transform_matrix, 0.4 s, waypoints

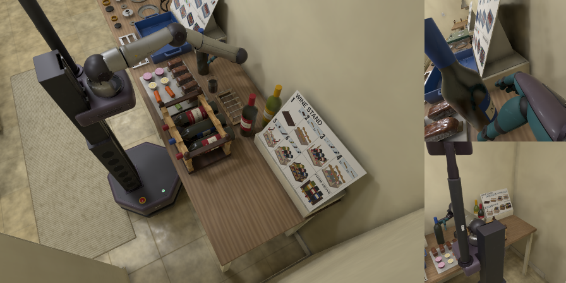R 628 143 136, -63 44 -64, 57 82 0, 96, tips 15 -9 124, 21 102 125, 4 103 125, -12 103 122, -28 102 104. Base. Camera 133 -928 1255, 20 44 -87, 90 -44 -2
matrix: -0.531 0.572 -0.625 0.628 0.366 0.820 0.439 0.143 0.764 0.004 -0.645 0.136; gripper: 0.096; thumb: 0.015 -0.009 0.124; index: 0.021 0.102 0.125; middle: 0.004 0.103 0.125; ring: -0.012 0.103 0.122; little: -0.028 0.102 0.104
base: 0.000 0.000 0.000

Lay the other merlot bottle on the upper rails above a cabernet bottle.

matrix: -0.532 0.571 -0.625 0.587 0.367 0.821 0.438 0.170 0.763 0.004 -0.646 0.117; thumb: 0.015 -0.008 0.124; index: 0.021 0.102 0.126
